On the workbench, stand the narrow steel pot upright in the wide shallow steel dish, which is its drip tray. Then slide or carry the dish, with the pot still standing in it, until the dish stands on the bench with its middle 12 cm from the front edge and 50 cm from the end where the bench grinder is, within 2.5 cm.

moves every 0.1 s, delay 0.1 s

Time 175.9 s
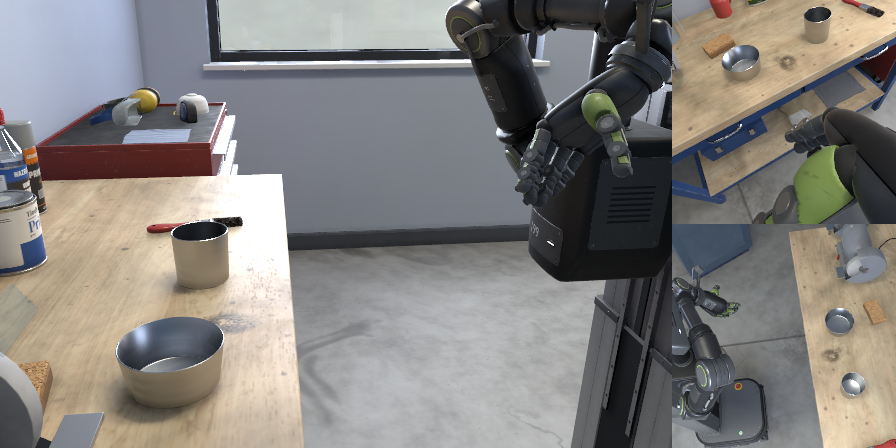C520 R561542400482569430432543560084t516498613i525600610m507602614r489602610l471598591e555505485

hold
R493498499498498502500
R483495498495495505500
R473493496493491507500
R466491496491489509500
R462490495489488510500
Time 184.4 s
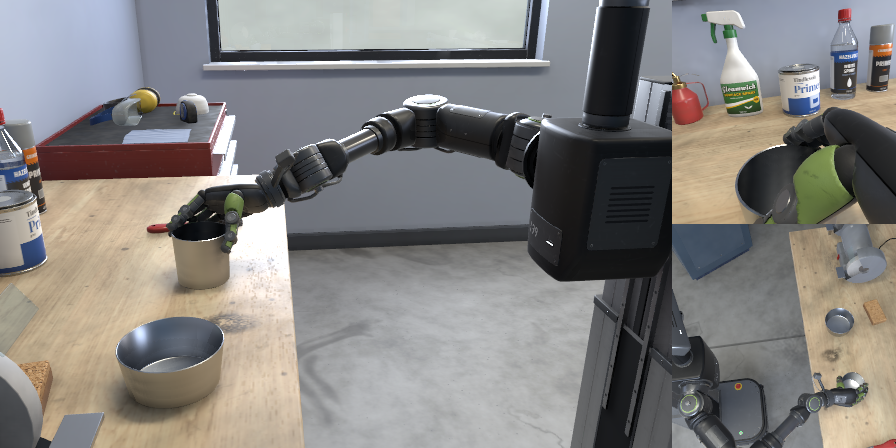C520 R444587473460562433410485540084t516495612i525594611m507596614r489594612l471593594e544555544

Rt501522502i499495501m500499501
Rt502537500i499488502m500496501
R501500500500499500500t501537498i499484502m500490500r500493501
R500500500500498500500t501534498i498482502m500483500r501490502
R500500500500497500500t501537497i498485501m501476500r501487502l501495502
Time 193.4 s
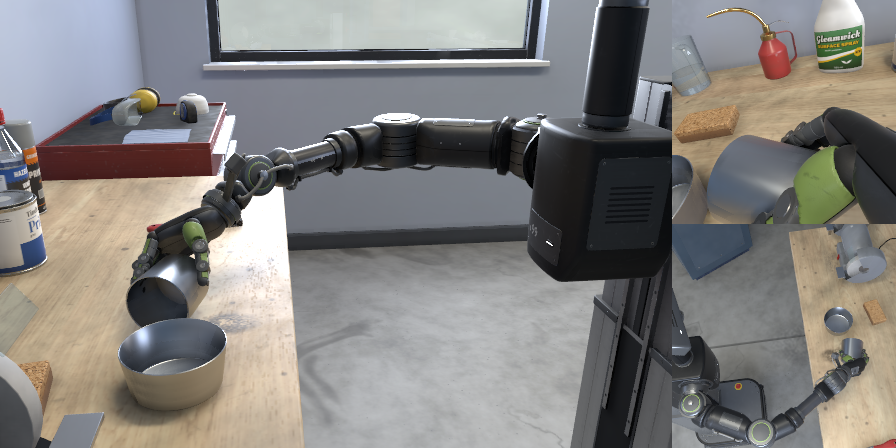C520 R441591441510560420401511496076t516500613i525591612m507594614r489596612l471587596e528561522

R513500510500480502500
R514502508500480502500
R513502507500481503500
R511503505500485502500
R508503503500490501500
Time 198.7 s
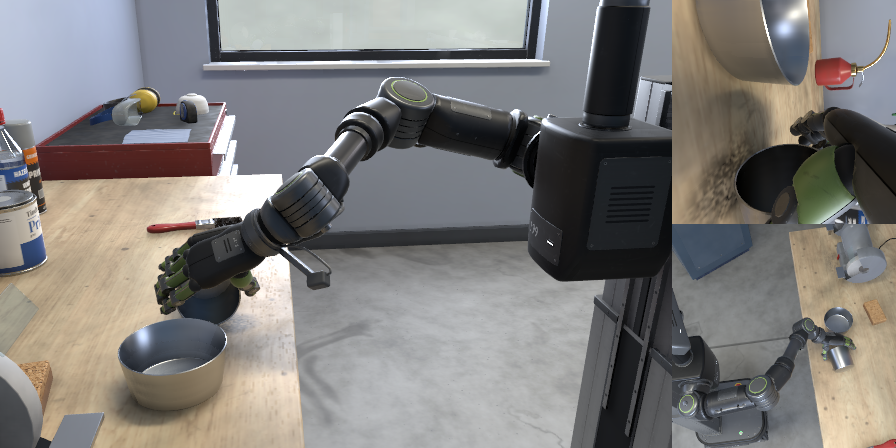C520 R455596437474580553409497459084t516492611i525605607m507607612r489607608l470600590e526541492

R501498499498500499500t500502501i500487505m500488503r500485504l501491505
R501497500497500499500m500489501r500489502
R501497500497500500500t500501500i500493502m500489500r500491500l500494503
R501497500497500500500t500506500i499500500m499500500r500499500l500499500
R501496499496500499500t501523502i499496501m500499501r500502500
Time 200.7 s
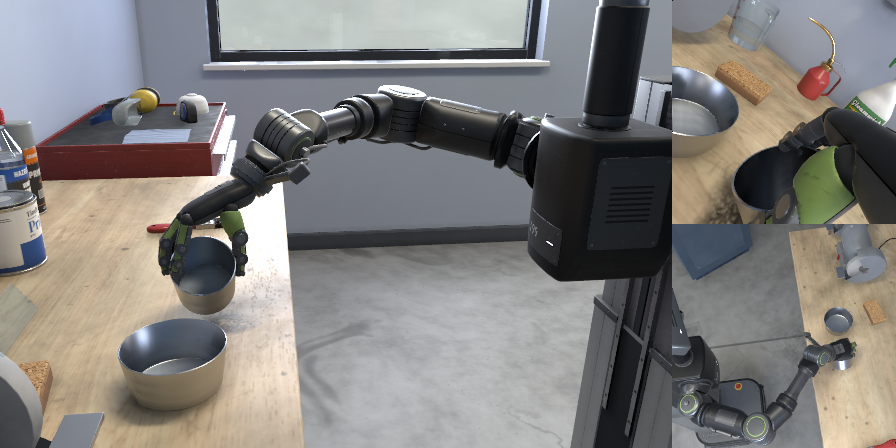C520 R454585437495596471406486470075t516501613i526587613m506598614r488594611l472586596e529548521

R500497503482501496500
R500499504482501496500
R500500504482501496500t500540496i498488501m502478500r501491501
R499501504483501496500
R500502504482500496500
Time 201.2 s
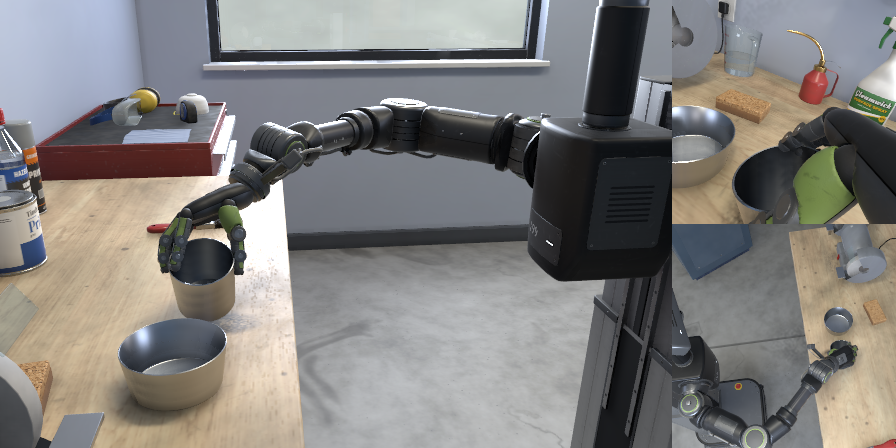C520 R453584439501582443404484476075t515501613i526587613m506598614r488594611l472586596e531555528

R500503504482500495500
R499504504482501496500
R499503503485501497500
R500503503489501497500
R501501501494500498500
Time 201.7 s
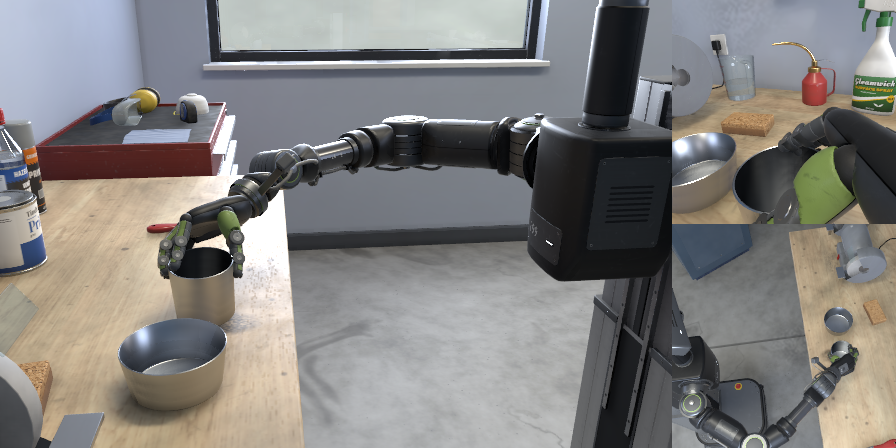C520 R452586440505563423403485481075t514501613i526586613m506598614r489594611l472586596e534563532

Rt503541496i498490501r501490501
hold
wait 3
R502498499
R502498498
Rt504541496i497490501r500489501
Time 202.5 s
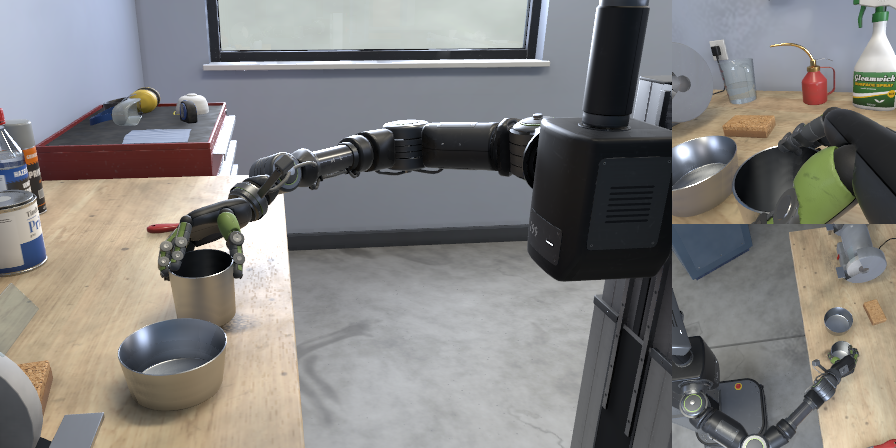C520 R452586440506562421403485481075t515501613i526586613m506598614r489594611l472586596e534564532

hold
hold
R502490497
R502480495
R502469492
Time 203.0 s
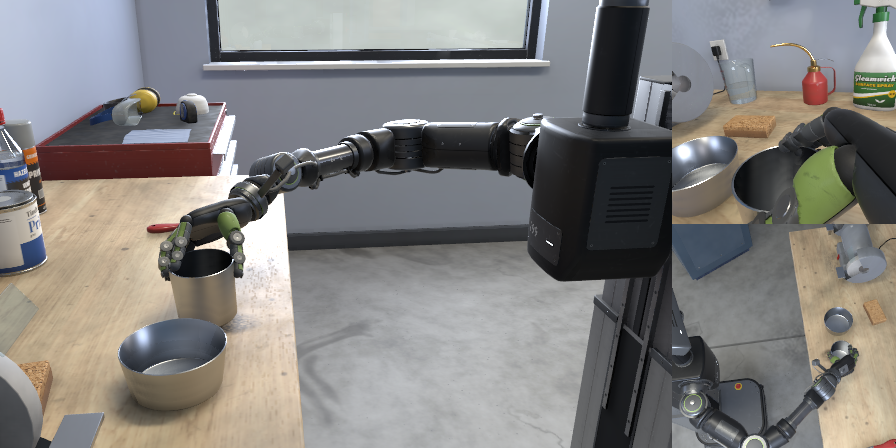C520 R452584440506561421403485481075t517501613i525587613m506598614r488593611l472586596e533562531

R501465488
R501465483
R501469476500501501500
R501479467499503501500
R501491460498505501500
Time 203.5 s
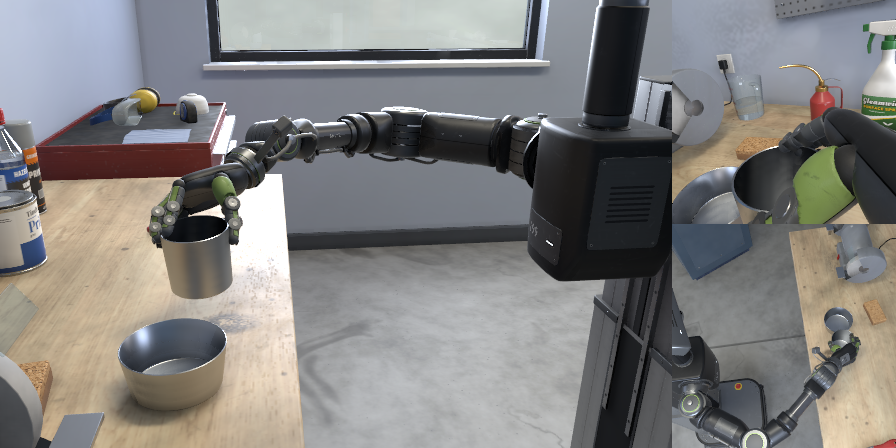C520 R452569432505562421403485482075t517501613i525587613m506598614r488593611l472586596e530554525

R502497455498505500500e489492473
R502499455498505500500
R501500456499505501500t501541496i497491501r501489501
R501502460499504501500
R501503465
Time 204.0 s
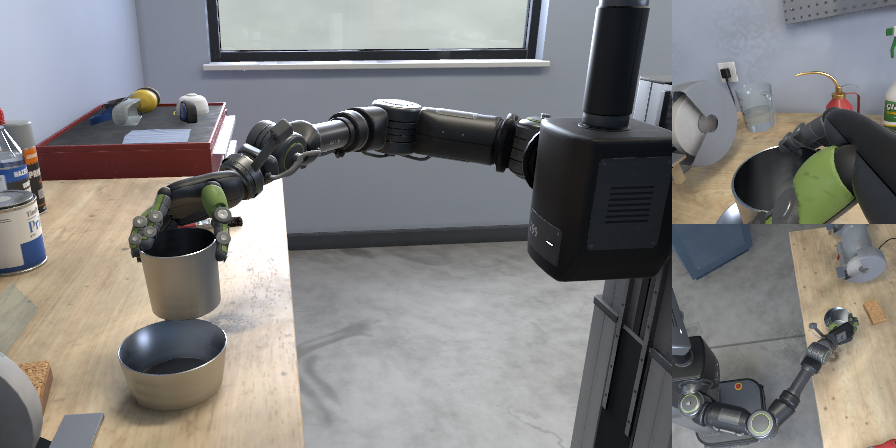C520 R452568410498559420402484490075t517501613i525586613m506598614r488593611l472586596e525551510

R501505472
R501503483
hold
R501499500
Rt500541496m502478500
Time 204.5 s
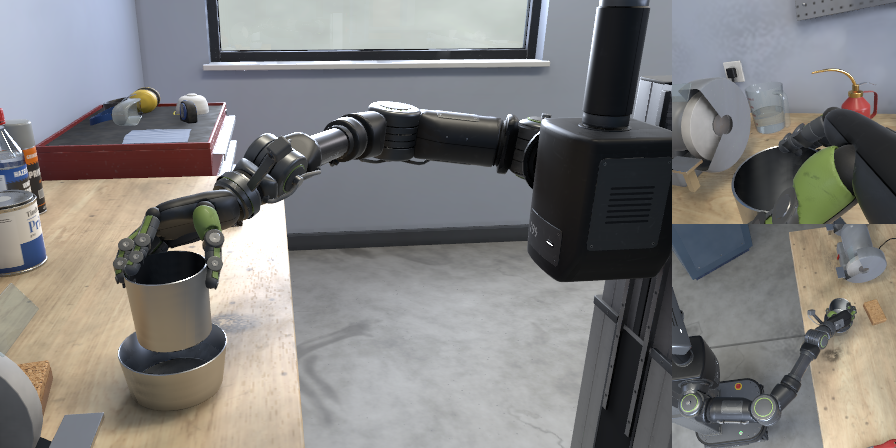C520 R452569400497559419402484492075t517501613i525586613m506598614r488593611l472586596e524551504

hold
hold
hold
R501499500
Rt499539496i501493500m501480500r501491501
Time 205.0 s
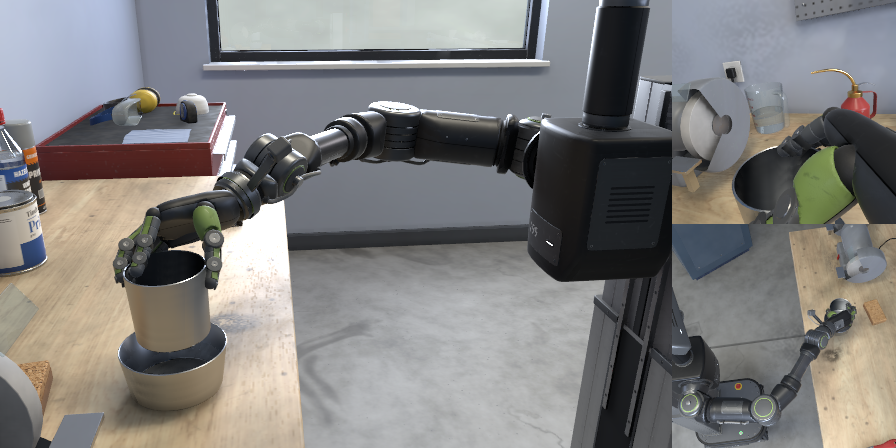C520 R452570400497559419402484492071t516501613i523578614m507598614r488594611l472586596e524551504

hold
R501499500
hold
hold
R501511501t502538496m501478500r500488502
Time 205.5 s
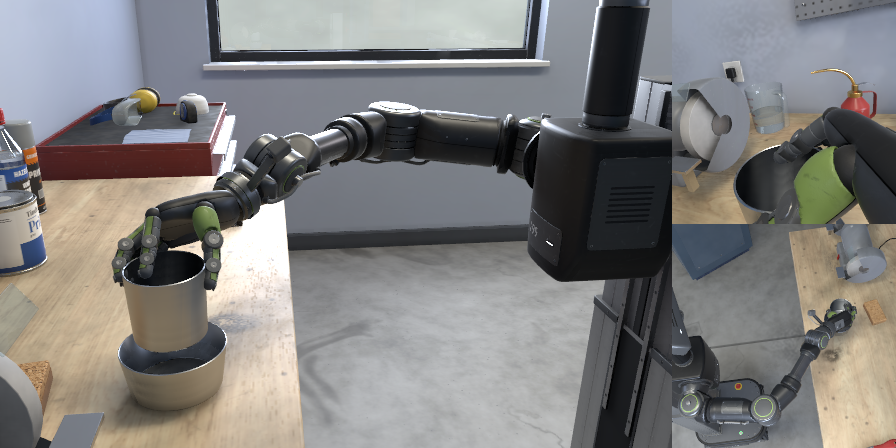C520 R452570401497559419402484492067t513502613i524571614m507599614r489595610l472586596e524551504

R501524501
R501533501
R501531500
R501526500t503538496r500489502
R501518499
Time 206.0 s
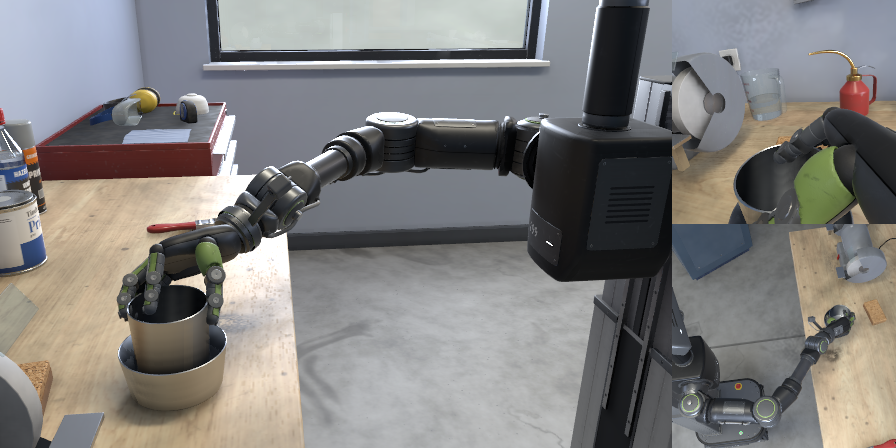C520 R452584401497559419402484492067t513502613i524571614m507600614r488596611l472586596e524557504

R502509500
R502503500t504538496m500478500
hold
hold
R501499499t500519500m501488501r500495501
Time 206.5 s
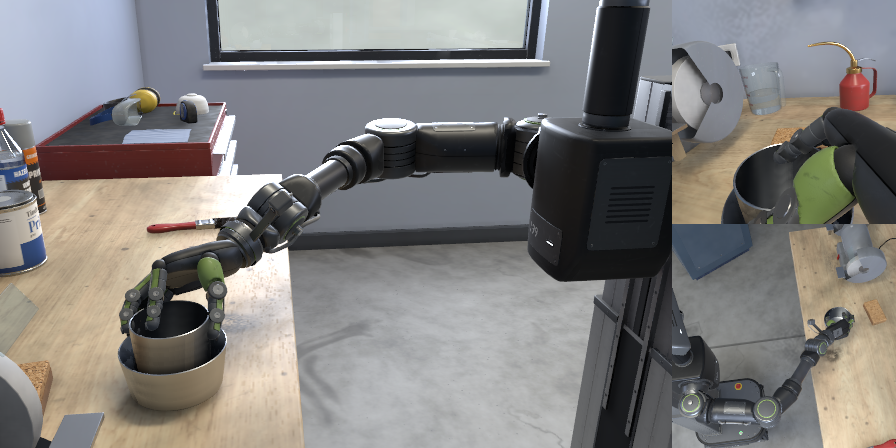C520 R452586401497559419402483492067t516503613i524571614m506600614r488596611l472586596e524559504

Rt499500500m501500500r501500500
R501498499t499499500i500501500m500501500r500501500l500501500
R501497500t499498500i500502500m500501500l500502499
Rt499499500i500504500m500502500r500501500l500502499
R501496500t500499500i500505500m500502500r500503500l500503499
R502496500t501493497i500515499m500507497r500507498l499507497e501502502
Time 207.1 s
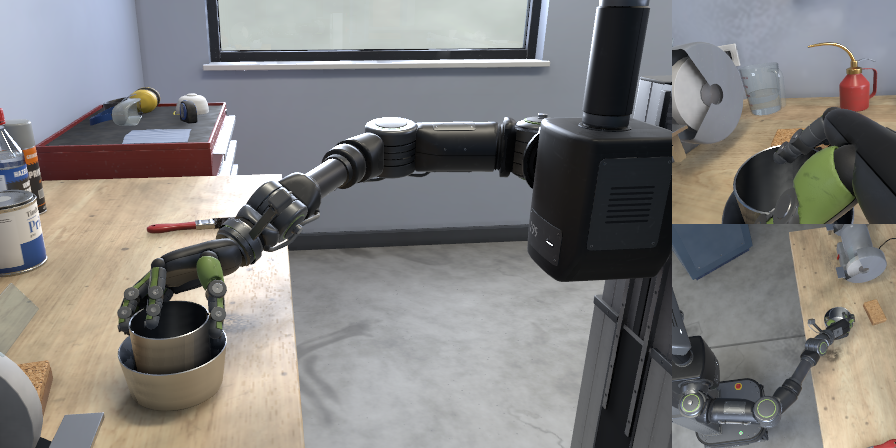C520 R452586401497559419402484492072t515499613i524571614m506603613r488599611l472586596e524558504

R501495502t501487494i501521498m500511494r500511495l498513494
R501495506t501485494i501532493m500513492r500511493l497515492
R501494510i501536487r500514491l497516489
R503498517i501525489r500511492
R502501523500501500500i500515491r500508494
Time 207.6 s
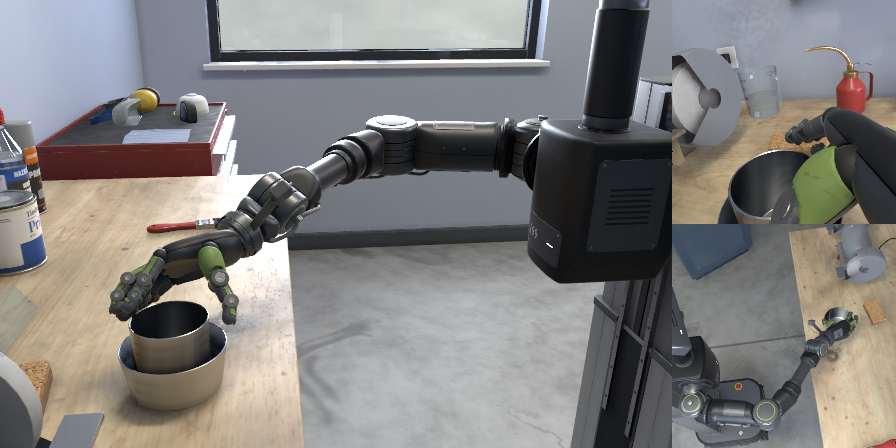C520 R452584405497559419402484492084t516484607i525609606m507617605r489613604l469604586e524558508

R502509523499502498500i500508494
R502517516498503495500i500504497r500502498
R502525506498504493500l499503497
R501528498498505492500
R501522491499504494500
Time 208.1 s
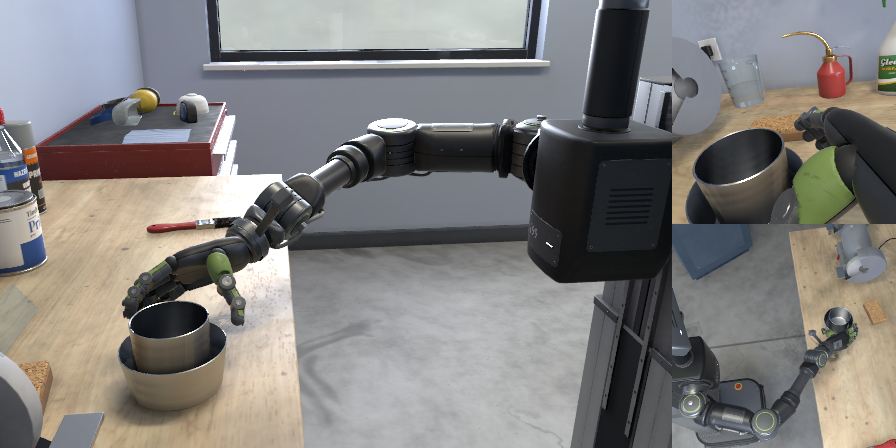C520 R452593412497557418400492498084t516484607i525616601m507617605r488617601l469606585e525562513

R501513486499502496500
R501505484l499503497e497508484
R501501484
R501499490
R501499495i500499500
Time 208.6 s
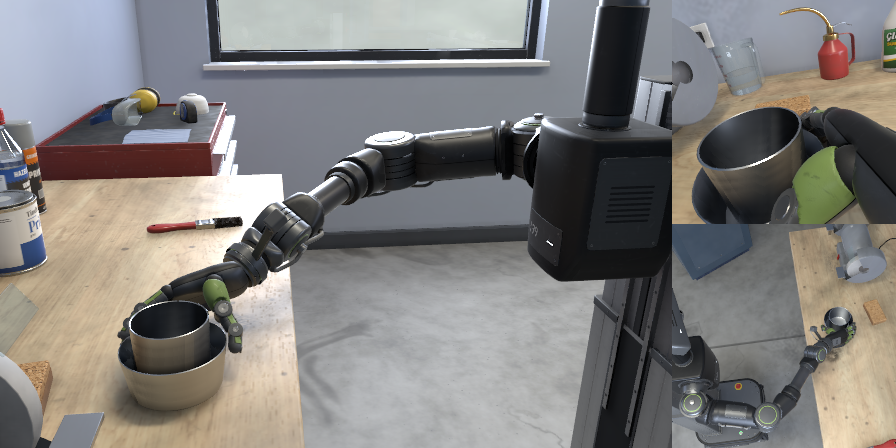C520 R452597405498556417400496500084t516484607i525616600m506617605r488617601l469607584e524565506

Rl499503497
hold
Ri501499500
R503499496t500502501i500498501m500499500r500495504l500498501
R505499491500499500500t500506502i500496502m500498501r500493504l501497503
R508499482500498500500t500509503m500497501r500494504
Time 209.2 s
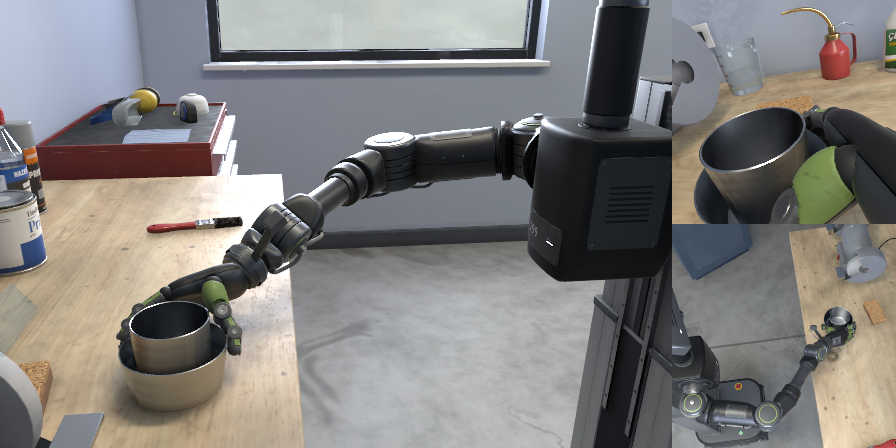C520 R452597404498556417400496500084t516484607i525616600m506617605r488615602l469606584e524566505

R511499474500497500500t500507502m500498501
R514499468500496500500i500496503
R515499466500496501500i500495503
R513499470500497501500
R510499477500498500500t501505502i500494503m500499501r500499500e501504483
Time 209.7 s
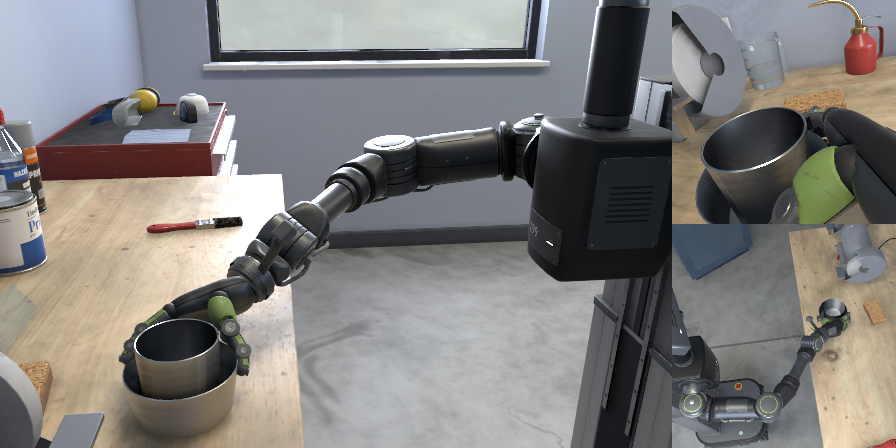C520 R458596391502556417400496494084t515487608i525616600m506615606r489610605l469605586e524565495

R506499486
R503500494500499500500
hold
R501499500
hold
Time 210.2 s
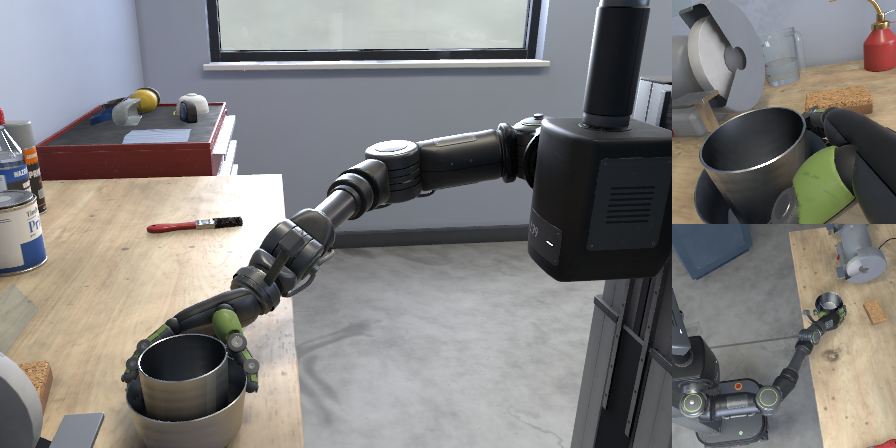C520 R460597386504556417400496492084t516487608i525615600m506614607r489609605l469605586e524566492

R501499501t500505501i500496502
R501498506t500501501i500499501
R501496513t500499500i500501500m500501500
R500490524t500498500i500501499m500502499r500502499l500501499
R499485532m500502498r500503498
R499474534t500498499m500502498r500506496l499504497
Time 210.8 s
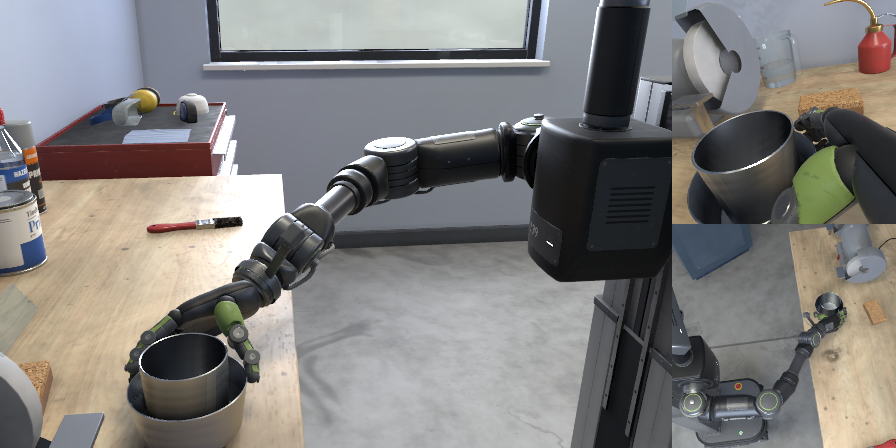C520 R460594392504556417400496492084t516486608i525615600m506615607r488610605l469605586e524564501

R500464532t500498499m500502499r500506496l498505495e502480530
R500457530t500498499l499505496
R501457528
R501461524l499503497
R501470518
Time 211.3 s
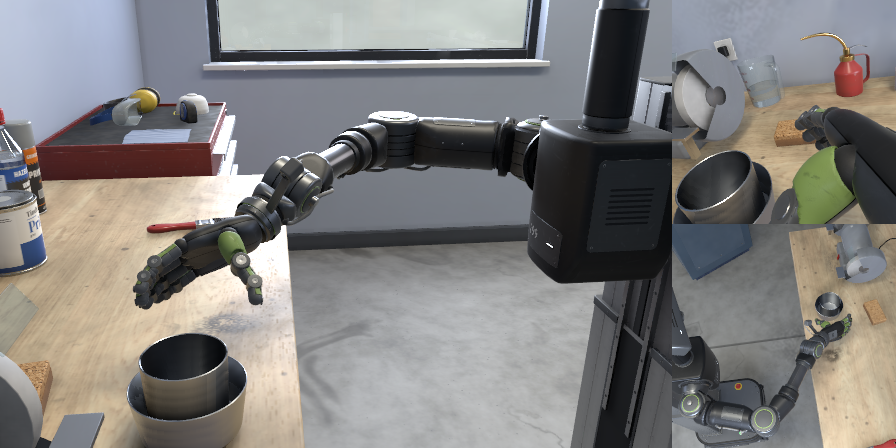C520 R459576408504556417400496493084t516483607i525616600m507617605r488616601l468609582e526554515

R501483510
hold
hold
hold
hold
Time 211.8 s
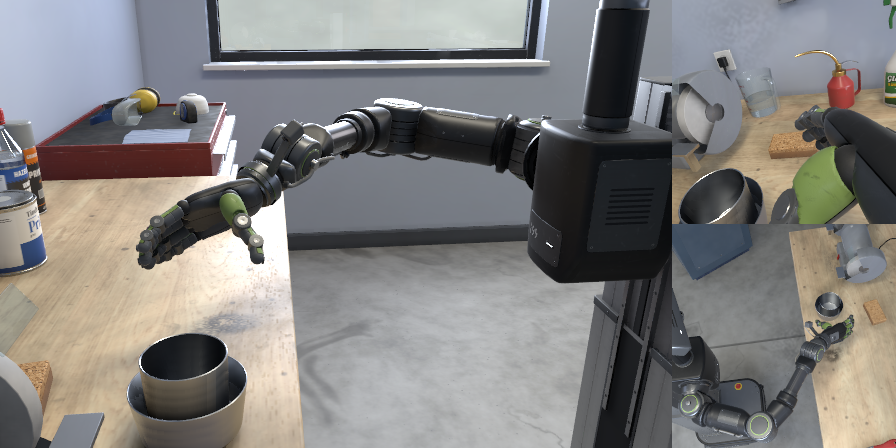C520 R459570412504556417400496492084t516483607i525616600m507617605r488617600l467611580e527552517

hold
R501499499
hold
hold
hold
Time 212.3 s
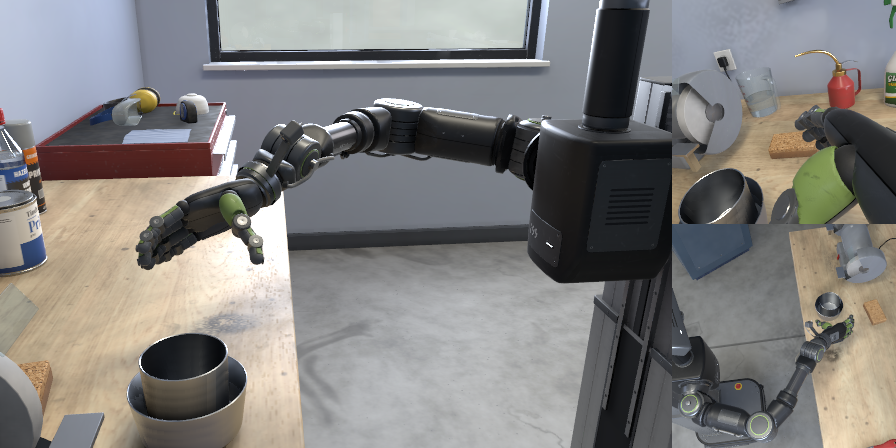C520 R459570412504556417400496492084t516483607i525616600m507617605r488617600l467611580e527552517

hold
hold
hold
hold
hold
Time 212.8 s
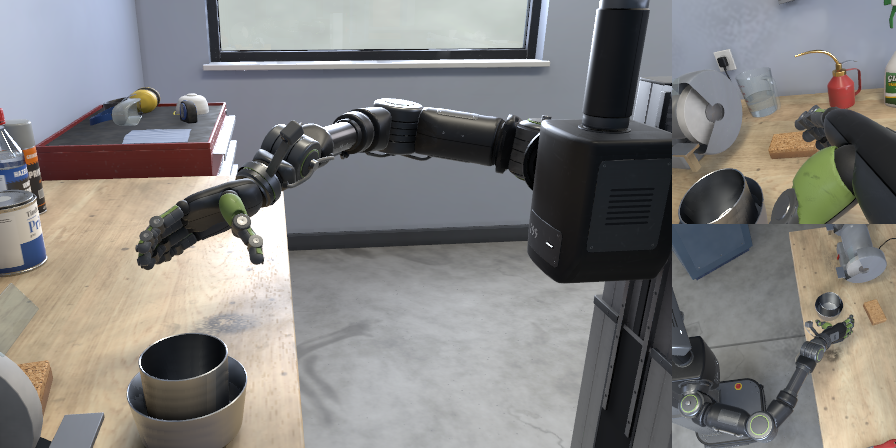C520 R459570412504556417400496492084t516483607i525616600m507617605r488617600l467611580e527552517

done
